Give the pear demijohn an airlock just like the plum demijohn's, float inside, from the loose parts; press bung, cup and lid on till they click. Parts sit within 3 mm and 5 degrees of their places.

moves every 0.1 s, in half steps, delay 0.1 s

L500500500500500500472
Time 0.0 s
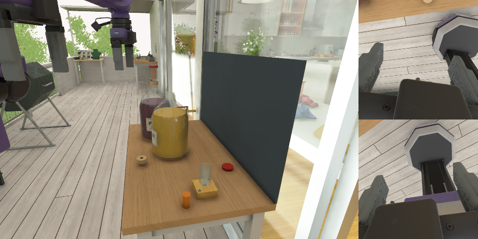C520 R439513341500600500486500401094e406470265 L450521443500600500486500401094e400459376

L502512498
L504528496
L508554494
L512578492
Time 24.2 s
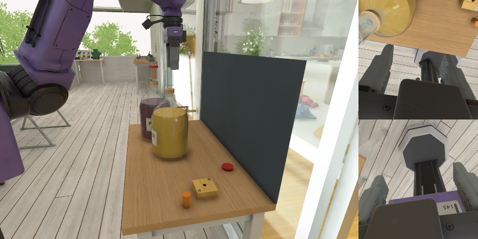C520 R437513277500600500440500420094e370471229 L495522435500600501521501402068e458465360

L516606398e506530416
L516608400e504532422
L514608402e502534426
L514610404e502536432
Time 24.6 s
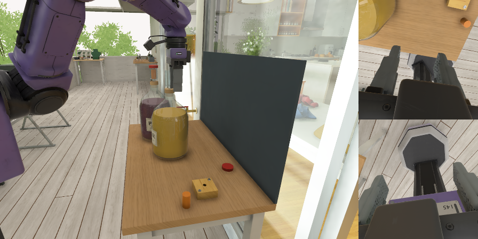C520 R437513277500600500440500420094e370471229 L498538419500600500521500402050e459470345

L514610404e500538436
L514610406e500540440
L516612406e500540444
L514612408e500540450
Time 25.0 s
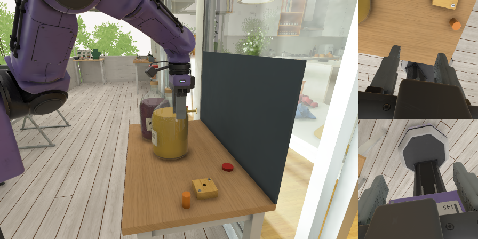C520 R437513277500600500440500420094e370471229 L500556403500600500521500402050e459476334

L514612408e502542454
L514612408e502544456
L514612410e504546460
L512610420e510546468
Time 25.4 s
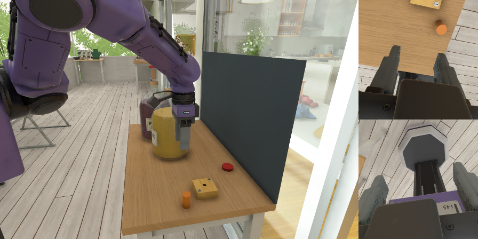C520 R437513277500600500440500420094e370471229 L503574388500600500521500402050e459483326

L510604436e514544476
L506588458e520540488
L504572476
L502544490
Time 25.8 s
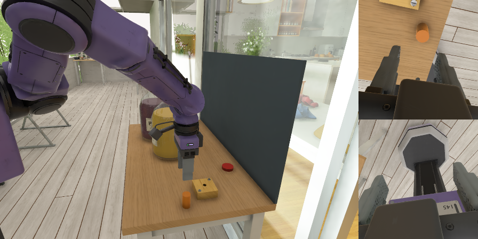C520 R437513277500600500440500420094e370471229 L505592377499600500521500402050e461490322

L500522496
L500506498
hold
hold
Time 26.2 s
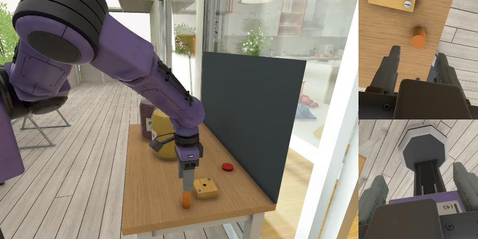C520 R437513277500600500440500420094e370471229 L505597376500600500521500402050e463493322

hold
L504518502
L506536504
L506554504
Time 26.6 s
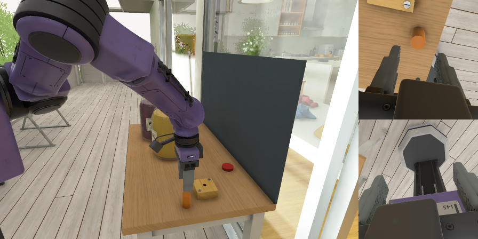C520 R437513277500600500440500420094e370471229 L505598376500600500521500402050e464493322

L504558504e528536508
L504550502
L500538502
L500522500
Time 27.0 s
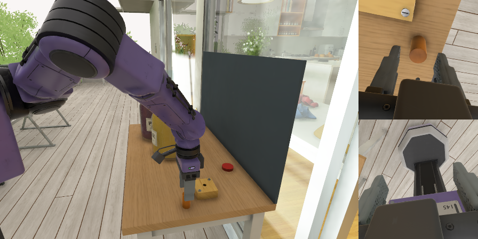C520 R437513277500600500440500420094e370471229 L506607376500600500521500402050e468498324

hold
L500504500
L500502500500500500460
L500500500500500500460
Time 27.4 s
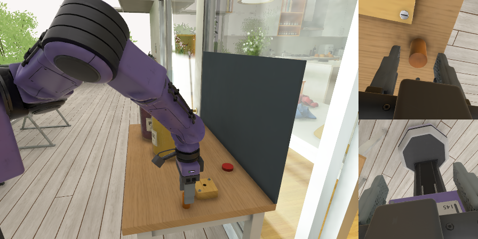C520 R437513277500600500440500420094e370471229 L506609376500600500521500402050e469500324

L500500500500500500462
hold
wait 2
L500480500
L500458502
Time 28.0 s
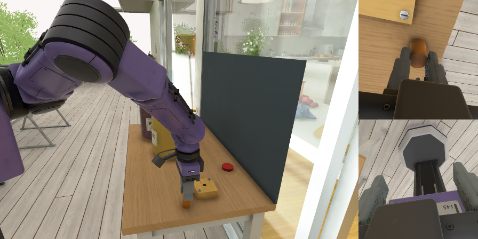C520 R437513277500600500440500420094e370471229 L506609376500600500521500402024e469500324

L498428510e474462494
L496406520e468454496
L492390538e470448504
L490384552e474444516
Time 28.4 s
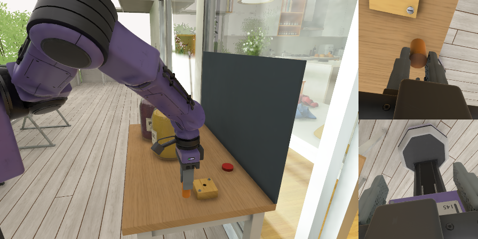C520 R437513277500600500440500420094e370471229 L506598378500600500521500402024e466495323

L486382566e480446524
L486382572e484448528
L486382576e486452532
L484380576e486454534
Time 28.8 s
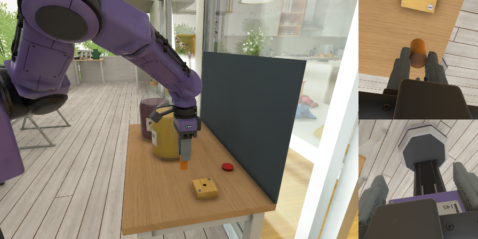C520 R437513277500600500440500420094e370471229 L504579388500600500520500402024e462486326

L484382578e488456538
L484382578e490458540
L484384580e492458546
L486384582e492460550
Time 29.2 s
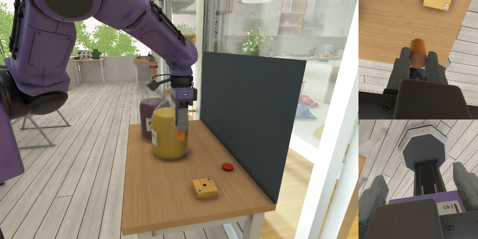C520 R437513277500600500440500420094e370471229 L502560400500600500521499402024e460478332

L484386584e494462556
L484388586e494464560
L484390590e496466566
L482392592e496466572
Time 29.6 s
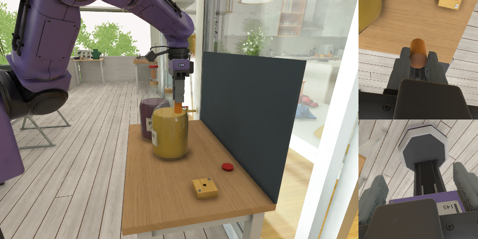C520 R437513277500600500440500420094e370471229 L499541414500600500520500402024e459472341

L482394596e496468576
L482396598e494472582
L482400600
L480406604
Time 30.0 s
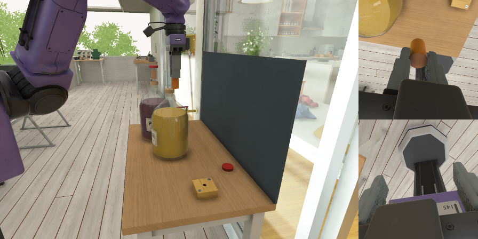C520 R437513277500600500440500420094e370471229 L497524429500600499521499402024e458466353

L480418612
L478432618
L480454618e498504610
L480472612e508518600
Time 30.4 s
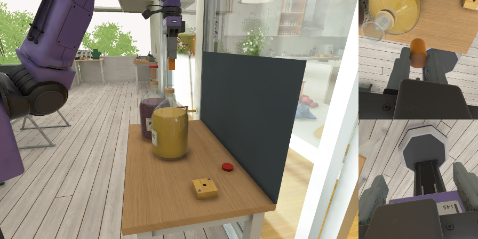C520 R437513277500600500440500420094e370471229 L493511446500600499521499402024e456463370

L484488594e516526580
L488496572e514524562
L494498544
hold
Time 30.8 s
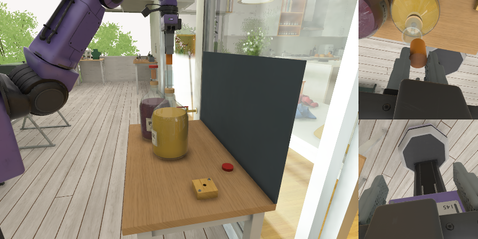C520 R437513278500600500440500420094e370471229 L491509461500600499521499402024e457466384

hold
L500500502
hold
hold
L500512500
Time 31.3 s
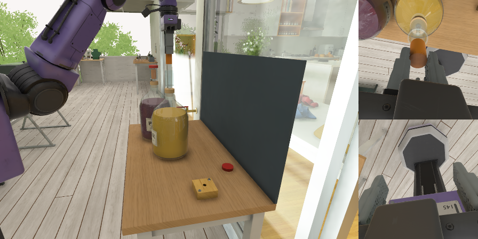C520 R437513277500600500440500420094e370471229 L490509463500600500521500402024e458467387

L500524500
L500530498
L500532500
L500532500
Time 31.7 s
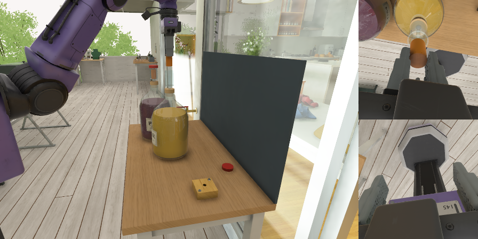C520 R437513277500600500440500420094e370471229 L490512463500600500521500402024e458468386

L498534500
L500536500
L500538498
L500536500e516510492
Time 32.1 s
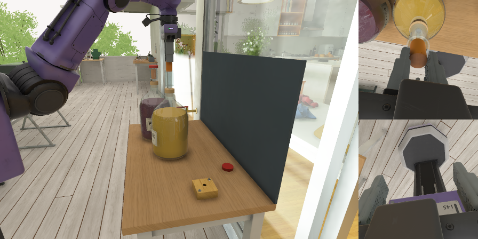C520 R437513278500600500440500420094e370471229 L490517463500600500521500402024e460468385

L500532500
L498526500
L500520500
hold
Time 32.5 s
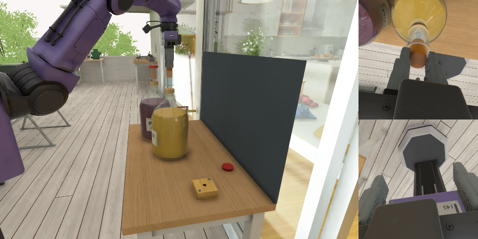C520 R437513277500600500440500420094e370471229 L490523463500600500521500402024e462470384

hold
hold
hold
L498500498
L498500498500500500526
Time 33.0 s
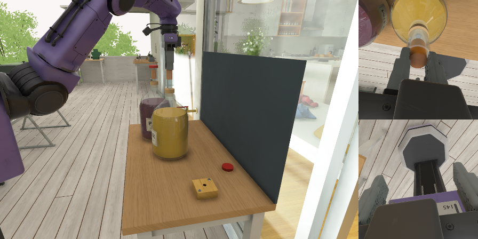C520 R437513277500600500440500420094e370471229 L491524463500600500521500402024e462470384

hold
hold
hold
L500496500500500500520
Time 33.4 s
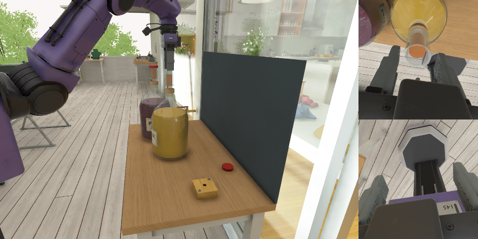C520 R437513277500600500440500420094e370471229 L490524463500600500521500402050e462470384

L502480498
L504464496
L518456488
L534460478500500498500
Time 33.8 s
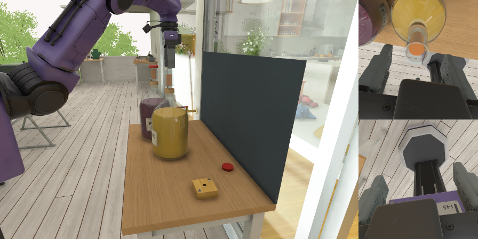C520 R437513278500600500440500420094e370471229 L491521462500600500521500402070e462469384

L560476462e508502484
L580494450500500496500e518508474
L594518442502500496500e528516468
L598540440502500494500e532520464
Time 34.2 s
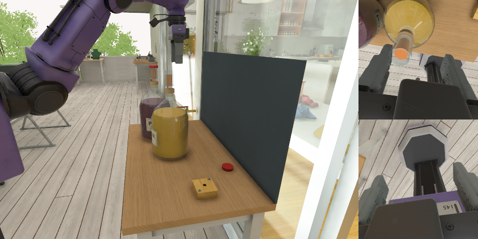C520 R437513278500600500440500420094e370471229 L500517457501600500521500402070e462469382

L590568444502500492500e538526462
L578594452500500492500e540532462
L570612458500500492500e542536464
L564622462500500492500e542540468
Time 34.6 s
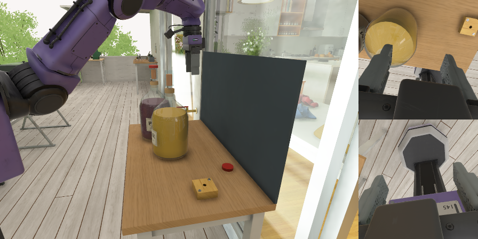C520 R437513277500600500440500420094e370471229 L515528448505600501520500402070e468473376

L562626464502500490500e540544470
L560626464502500490500e538546472
L560626462502500490500e538550476
L560624462502500492500
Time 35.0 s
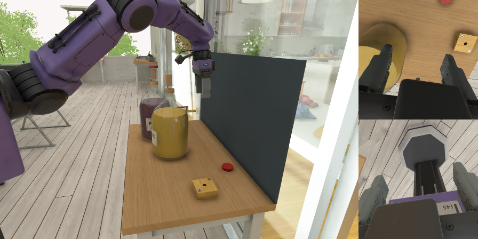C520 R437513277500600500440500420094e370471229 L525548442509600502521500402070e474480371

L560626462502500492500
L562626462502500492500
L562626462502500492500e534562492
L562624462502500492500e534568494
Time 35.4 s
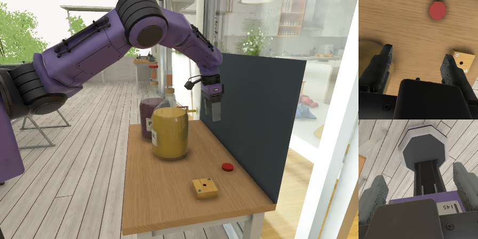C520 R437513277500600500440500420094e370471229 L535569436513599503521500402070e480488369

L562624462e534574498
L560622464e530578502
L552618468500500496500e526576506
L542610474e522574510
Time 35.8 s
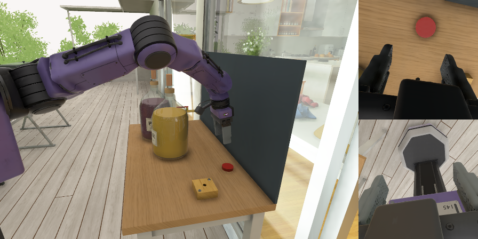C520 R437513277500600500440500420094e370471229 L544589430515599504521500402070e486500368

L528592484
L516570490
L506544496
hold
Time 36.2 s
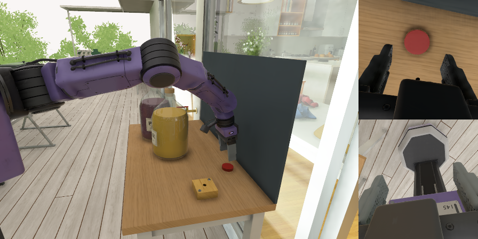C520 R437513278500600500440500420094e370471229 L549604427516599503521500402070e489511370

hold
hold
hold
L502518502
L506536504
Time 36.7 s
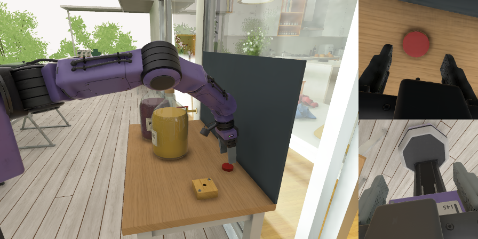C520 R437513277500600500440500420094e370471229 L549605427517599503521500402070e489512371

L508554506
L510558506
L508550506
L506538504
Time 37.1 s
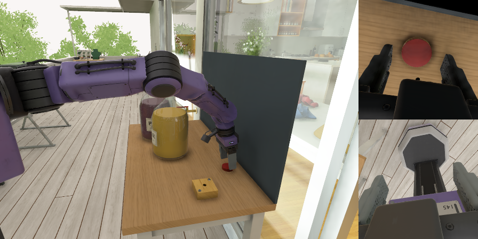C520 R437513278500600500440500420094e370471229 L550614428516599503520500402070e490517373

L504522502
hold
hold
L500500500500500500460
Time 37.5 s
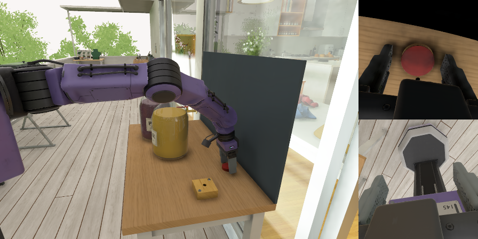C520 R437513277500600500440500420094e370471229 L551617428517599503521500402070e490521375

L500500500500500500460
L500500500500500500460
L500500500500500500490
L500500500500500500490
L500500500500500500490
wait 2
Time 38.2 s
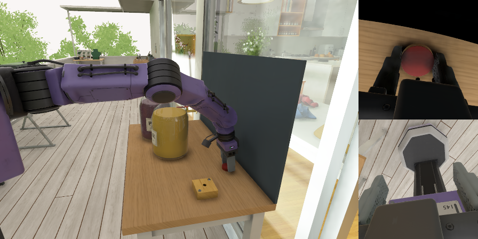C520 R437513277500600500440500420094e370471229 L551618428517599503521500402045e490522375

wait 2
L498478500e500488490
L498456500e498472484
L492422502e496446480
L484400508e492430482
L470382516e486416480
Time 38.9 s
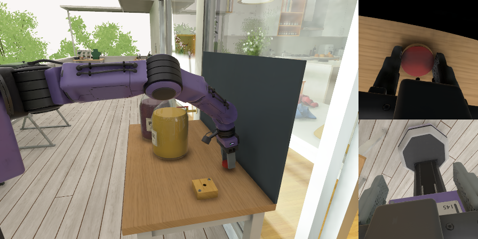C520 R437513278500600500440500420094e370471229 L551612428517599503521500402045e490518374

L458372524e480410482
L448368528e476410484
L444366530e472412486
L442366532e468416490
